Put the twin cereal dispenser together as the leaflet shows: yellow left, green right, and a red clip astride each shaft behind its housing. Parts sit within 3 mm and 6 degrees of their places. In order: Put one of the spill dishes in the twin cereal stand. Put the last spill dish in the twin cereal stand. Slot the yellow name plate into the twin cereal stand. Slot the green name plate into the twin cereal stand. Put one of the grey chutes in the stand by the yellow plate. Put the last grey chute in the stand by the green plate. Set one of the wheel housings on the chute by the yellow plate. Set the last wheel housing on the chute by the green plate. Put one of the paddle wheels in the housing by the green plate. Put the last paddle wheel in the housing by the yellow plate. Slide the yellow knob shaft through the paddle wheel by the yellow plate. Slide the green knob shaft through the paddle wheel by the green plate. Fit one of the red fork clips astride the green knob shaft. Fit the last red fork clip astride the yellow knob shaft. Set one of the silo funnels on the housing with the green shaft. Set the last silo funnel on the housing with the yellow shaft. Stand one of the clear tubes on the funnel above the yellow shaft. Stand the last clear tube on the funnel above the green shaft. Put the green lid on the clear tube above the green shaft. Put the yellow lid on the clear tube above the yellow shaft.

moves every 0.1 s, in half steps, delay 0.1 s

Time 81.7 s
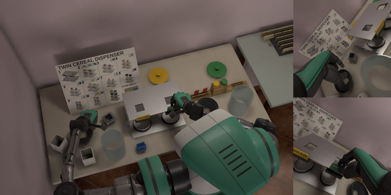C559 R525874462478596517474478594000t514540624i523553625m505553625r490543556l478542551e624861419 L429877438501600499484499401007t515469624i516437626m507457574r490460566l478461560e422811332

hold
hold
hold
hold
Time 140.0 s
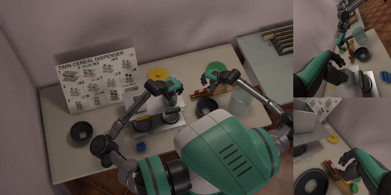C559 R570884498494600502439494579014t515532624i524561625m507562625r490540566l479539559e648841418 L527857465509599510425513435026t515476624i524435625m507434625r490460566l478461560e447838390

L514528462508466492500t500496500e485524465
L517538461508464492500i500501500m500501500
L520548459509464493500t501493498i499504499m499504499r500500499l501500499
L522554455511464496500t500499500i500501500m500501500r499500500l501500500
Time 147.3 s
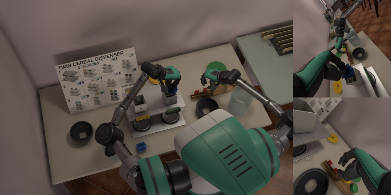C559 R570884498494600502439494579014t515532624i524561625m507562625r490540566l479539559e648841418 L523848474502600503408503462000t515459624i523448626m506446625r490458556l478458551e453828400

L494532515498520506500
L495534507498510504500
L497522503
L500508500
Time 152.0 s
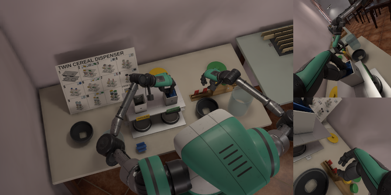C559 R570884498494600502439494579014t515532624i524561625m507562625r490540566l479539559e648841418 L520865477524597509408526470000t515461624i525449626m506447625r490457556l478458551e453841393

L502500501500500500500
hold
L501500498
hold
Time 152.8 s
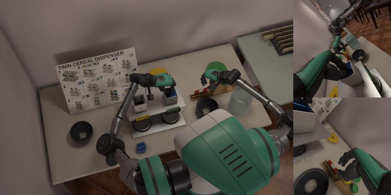C559 R570884498494600502439494579014t515532624i524561625m507562625r490540566l479539559e648841418 L520863476525597508408526470000t515460624i525449626m506446625r490457556l478458551e453841393

L500470500
L500470500
L500476500
L500486500
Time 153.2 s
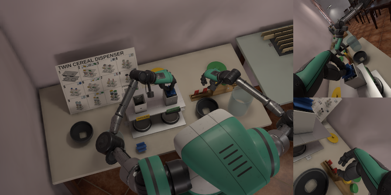C559 R570884498494600502439494579014t515532624i524561625m507562625r490540566l479539559e648841418 L520857476524597508408526470000t515460624i522448626m507447625r490457556l478458551e453838395

hold
hold
L500500500499500502500
L500502500496500500500
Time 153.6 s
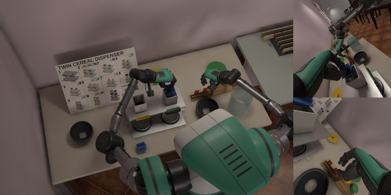C559 R570884498494600502439494579014t515532624i524561625m507562625r490540566l479539559e648841418 L520855476524597508408526470000t515460624i522448626m507447625r490457556l478458551e453838395

L502504501489498500500
L502506501487498499500
L501508503486498498500
L500510500489500500500
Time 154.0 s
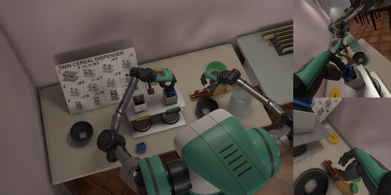C559 R570884498494600502439494579014t515532624i524561625m507562625r490540566l479539559e648841418 L521857477525597501408524468000t515460624i522448626m507447625r490457556l478458551e454837396

L500510500496500500500
L499508502
L498506504
L498506504
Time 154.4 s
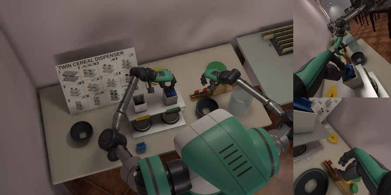C559 R570884498494600502439494579014t515532624i524561625m507562625r490540566l479539559e648841418 L521859477525597498408523467000t515460624i522448626m507447625r490457556l478458551e455837397

L499506502502500501500
L500506500504500502500
L501506498507500503500
L501506494510500502500
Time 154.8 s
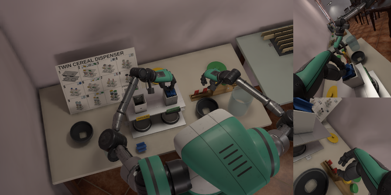C559 R570884498494600502439494579014t515532624i524561625m507562625r490540566l479539559e648841418 L520860477524597500408523467000t515460624i522448626m507447625r490457556l478458551e456838397

L501508492514500504500
L501508492515500504500
L501510492514500504500
L502510494508500501500i499513495m499509496
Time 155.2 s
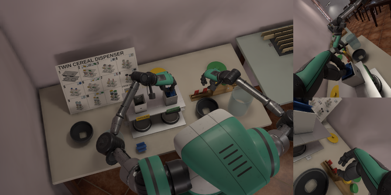C559 R570884498494600502439494579014t515532624i524561625m507562625r490540566l479539559e648841418 L520862476521597509408523469000t515460624i522448626m507447625r490457556l478458551e453840394

L501510498
L500512500
L500512500
L500512500
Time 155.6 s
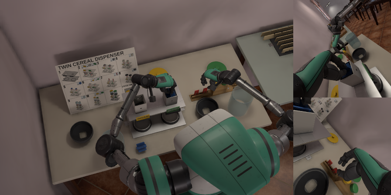C559 R570884498494600502439494579014t515532624i524561625m507562625r490540566l479539559e648841418 L521864476521597512408524470000t516460624i524448626m507446625r490457556l478458551e452841392

L500510500
L501510498
L501510498502500501500
L498512499
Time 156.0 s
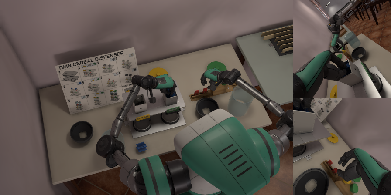C559 R570884498494600502439494579014t515532624i524561625m507562625r490540566l479539559e648841418 L521867476521597512408524470000t516460624i524448626m507446625r490457556l478458551e453842392

L498510499
hold
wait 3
L501500498
hold
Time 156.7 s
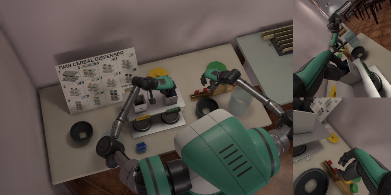C559 R570884498494600502439494579014t515532624i524561625m507562625r490540566l479539559e648841418 L521868476521597512408523470000t516460624i524448626m507446625r490457556l478458551e453843391

L501500498
hold
hold
Lt502487495i498507497m499506497
Lt500498499i500501499m500501499
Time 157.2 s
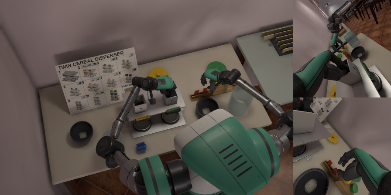C559 R570884498494600502439494579014t515532624i524561625m507562625r490540566l479539559e648841418 L521868476521597512408523470000t516460624i524448626m507446625r490457556l478458551e453843391

Lt500501500i500499500m500499500
Lt500501500i500499500m500498500
Lt500502500i499498500m500498500
Lt501503500i499498500m500498500
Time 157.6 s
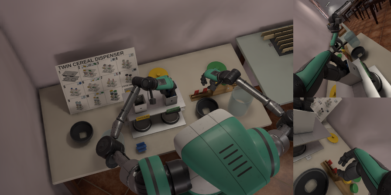C559 R570884498494600502439494579014t515532624i524561625m507562625r490540566l479539559e648841418 L521868476521597512408523470001t515462624i525446626m507444625r490457556l478458551e453843391

Lt501507500i500491500m500495500r500501502l500501502
Lt500508500i500494499r500503504l500501503
Lt500509500m500494500r500502506l501502506
Lt499509501m499495501r500501504l500500504
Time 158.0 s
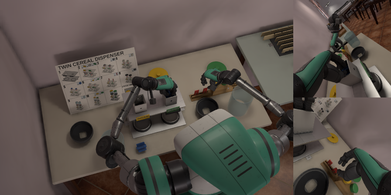C559 R570884498494600502439494579014t515532624i524561625m507562625r490540566l479539559e648841418 L521868476521597512408523470009t516464623i524439626m507442625r490459559l478459553e453843391

Ll500500502
Lt500505501m500497501r500500504l501501504
L498498499t501494499i499504499m500502500r500500503l501501502
L497486501t502486496i498508497m500506498r500500499l501500499
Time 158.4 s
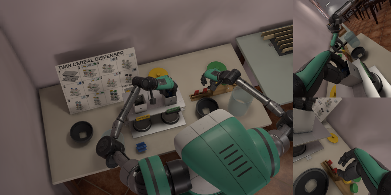C559 R570884498494600502439494579014t515532624i524561625m507562625r490540566l479539559e648841418 L521868476521597512408524470010t515465623i524439625m506441624r490460564l479461558e453843391

L499472502t502482494i498510497m500508497
L500462500m500506497r500500497e494480508
L501460498t499512504i501495502m500493503r500500502l500501502
L501458498r500501503
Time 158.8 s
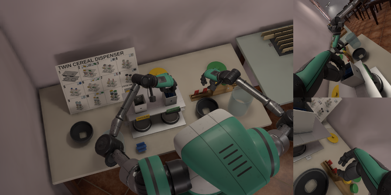C559 R570884498494600502439494579014t515532624i524561625m507562625r490540566l479539559e648841418 L521862476520597512408523470000t516454620i522445624m506447622r490460562l479460556e452841392

L497458492501494498500t499513504i501493502m500492503r500500502
L489464480503484497500i501496501r500500502l500500502
L481478468506474496500
L478496460508466497500
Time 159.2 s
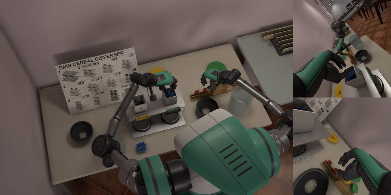C559 R570884498494600502439494579014t515532624i524561625m507562625r490540566l479539559e648841418 L519854473521597516411525463015t515468624i524438626m506438625r490460565l479461559e449838391

L477514457508464497500
L477524457508464497500
L476530459508464497500
L476532459508462497500
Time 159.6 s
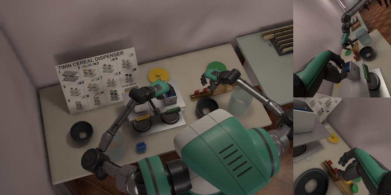C559 R570884498494600502439494579014t515532624i524561625m507562625r490540566l479539559e648841418 L514857465517595527424530442015t515468625i524438626m506438626r490460566l479461560e439841376

L477534457508462497500
L479536458507464499500
L480540461507464499500
L479542463506464501500
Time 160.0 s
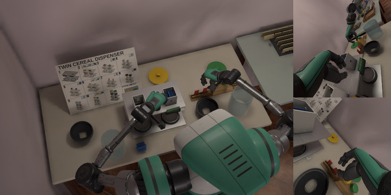C559 R570884498494600502439494579014t515532624i524561625m507562625r490540566l479539559e648841418 L509865456511593536443535426016t515468625i524438626m506438626r490460566l479461560e434844361

L482542462508464501500
L483544464508462501500
L483546462508462501500
L483546464509462504500
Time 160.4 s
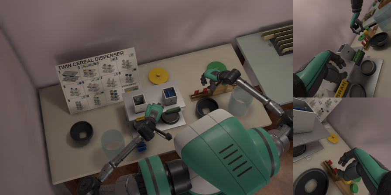C559 R570884498494600502439494579014t515532624i524561625m507562625r490540566l479539559e648841418 L505874448500591542466540415016t515468625i524438626m506438626r490460566l479461560e435850349

L483546462509462504500
L482546462507462503500e533534453
L479546458507462503500
L475542457507462505500
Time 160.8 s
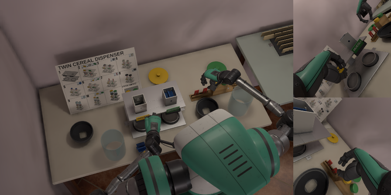C559 R570884498494600502439494579014t515532624i524561625m507562625r490540566l479539559e648841418 L500884440487588546490545411016t515468625i524438626m506438626r490460566l479461560e442858337

L469538452505462504500
L463534445505462504500
L459532443505464504500
L456536444503466503500
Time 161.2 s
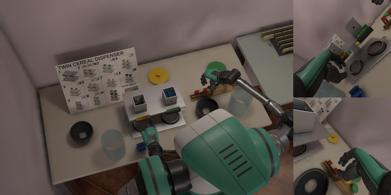C559 R570884498494600502439494579014t515532624i524561625m507562625r490540566l479539559e648841418 L492891429473586544513549414016t515468625i524438626m506438626r490460566l479461560e448862326

L460540452503472503500
L474540469501482503500
L487532486499490502500e502500494
L495518496e499502502
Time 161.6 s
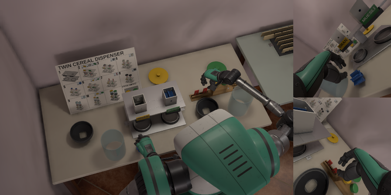C559 R570884498494600502439494579014t515532624i524561625m507562625r490540566l479539559e648841418 L485899421464584540527550418016t515468625i524438626m506438626r490460566l479461560e450861319

L498506499
hold
hold
L501516503
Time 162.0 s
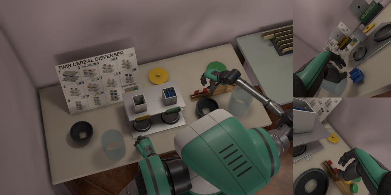C559 R570884498494600502439494579014t515532624i524561625m507562625r490540566l479539559e648841418 L485901420464584539528550418016t515468625i524438626m506438626r490460566l479461560e450861319

L502534505501502498500
L501542503
L500538500
L502530501
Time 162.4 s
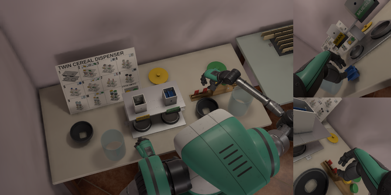C559 R570884498494600502439494579014t515532624i524561625m507562625r490540566l479539559e648841418 L485908421464585540528550418016t515468625i524438626m506438626r490460566l479461560e451862319

L502522501
L501512498
hold
hold
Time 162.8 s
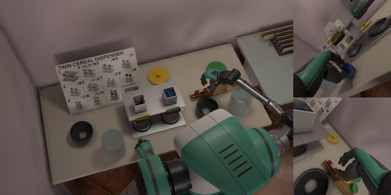C559 R570884498494600502439494579014t515532624i524561625m507562625r490540566l479539559e648841418 L485912421465585540528550418015t515468625i524438626m506438626r490460566l479461560e453863319

L500500500t500496500i500504500m500503500
Lt500494500i500506500m500505500
Li500506500m500505500
Lt500495500i500507500m500506500
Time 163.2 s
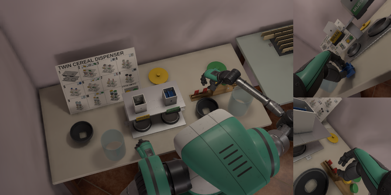C559 R570884498494600502439494579014t515532624i524561625m507562625r490540566l479539559e648841418 L485912421465585540528550418007t515464625i524442626m506441626r490460566l479461560e453863319

Lt500495500i500507500m500506500
Lt500495500m500506500
Lt500496498i499505498m500502498
Lt501487494i497508496m500505496r500500498l500499498
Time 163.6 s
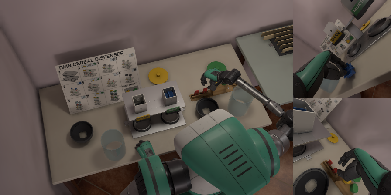C559 R570884498494600502439494579014t515532624i524561625m507562625r490540566l479539559e648841418 L485911421465585540528550418000t515462625i525447627m506447626r490460566l479461560e453863319

Lt502478490i496511495m499508494r500500497l501500497
Lt503476490i497511495m499510495l501500497
Lr500500497l501499497
Lt503478491r500500497l501500497
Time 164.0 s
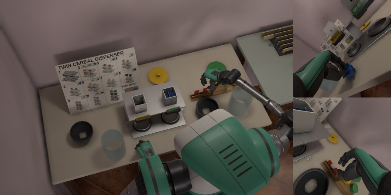C559 R570884498494600502439494579014t515532624i524561625m507562625r490540566l479539559e648841418 L485912421465585540528550418000t515460624i524448626m506447625r490460563l479461557e453863319

Lr500500497l500500498
Lr500500497l500500498
hold
L500496500r500499497l500499498
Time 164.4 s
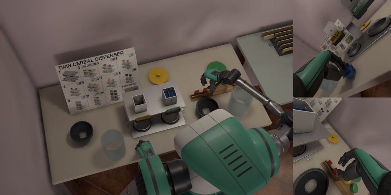C559 R570884498494600502439494579014t515532624i524561625m507562625r490540566l479539559e648841418 L485912421465585540528550418000t515460624i525448626m506447625r491460559l479460554e453863319

L500480500
L503460503498502499500
L517454512496512498500t504478491r499499499l500499499
L532456522492524499500
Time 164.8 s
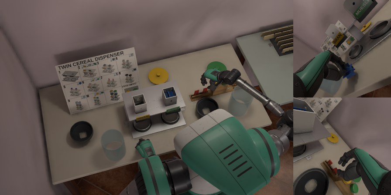C559 R570884498494600502439494579014t515532624i524561625m507562625r490540566l479539559e648841418 L486906422466585540526549417000t515460624i525448625m506447625r491459557l479460552e452862319

L541464531490532498500e474490530
L542468533488536497500r500498499l500499499
L541468537488538497500
L538464538487538499500
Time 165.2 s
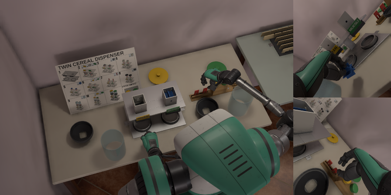C559 R570884498494600502439494579014t515532624i524561625m507562625r490540566l479539559e648841418 L495899428476589540506542410000t515460624i525448626m506446625r490458556l478458551e447861325

L533454540489536500500
L528448540488536502500
L524440541488538502500
L520436539488538502500
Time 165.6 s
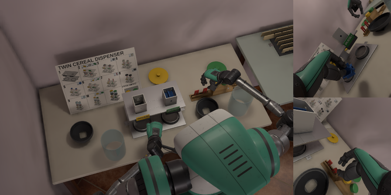C559 R570884498494600502439494579014t515532624i524561625m507562625r490540566l479539559e648841418 L502889436486592537480534408000t515460624i525448626m506446625r490457556l478458551e442859335

L514432539488536502500
L510428537488536503500
L505424535488536503500
L498422534488536503500
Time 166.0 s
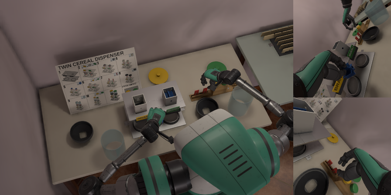C559 R570884498494600502439494579014t515532624i524561625m507562625r490540566l479539559e648841418 L506874444493594532455526415000t515460624i525448626m506446625r490457556l478458551e437852349

L492420534489538504500
L488420532491538507500
L483426530491538507500
L477430529491536507500
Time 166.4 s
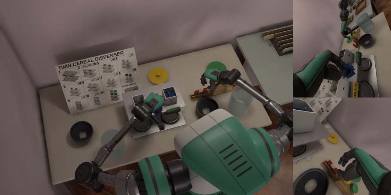C559 R570884498494600502439494579014t515532624i524561625m507562625r490540566l479539559e648841418 L504858451496596527432517429000t515460624i525448626m506446625r490457556l478458551e433843362

L470440530491536507500
L462452532492538508500
L454472532494538508500
L446492534493538510500
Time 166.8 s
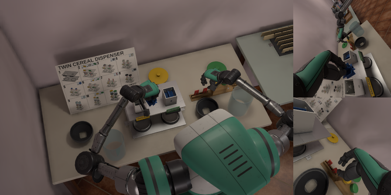C559 R570884498494600502439494579014t515532624i524561625m507562625r490540566l479539559e648841418 L496846458497597522414509450000t515460624i525448626m506446625r490457556l478458551e434836372

L444518535495534511500
L447536532496528509500
L463544521498520506500
L480540511500510504500
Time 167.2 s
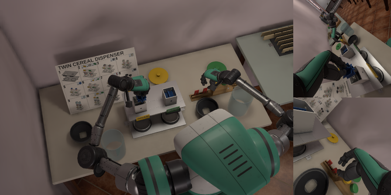C559 R570884498494600502439494579014t515532624i524561625m507562625r490540566l479539559e648841418 L485851465495598520404501471000t515460624i525448626m506446625r490457556l478458551e436834378

L492526503501504503500
hold
hold
hold
L498500499499498497500
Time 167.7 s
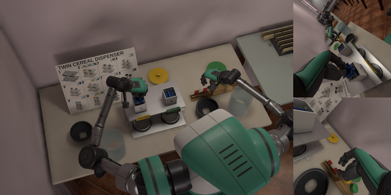C559 R570884498494600502439494579014t515532624i524561625m507562625r490540566l479539559e648841418 L484855466495598520403500474000t515460624i525448626m506446625r490457556l478458551e437835378

L496502500498496490500
L493502501497496486500
L493504501497496486500
L496504500496496483500
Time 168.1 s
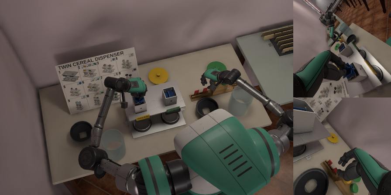C559 R570884498494600502439494579014t515532624i524561625m507562625r490540566l479539559e648841418 L483856466500598519404505472000t515460624i525448626m506446625r490457556l478458551e437836377

L496504500496496483500
L495502502496496483500
L493504501496494483500
L496506500497496488500t505478490m499510494
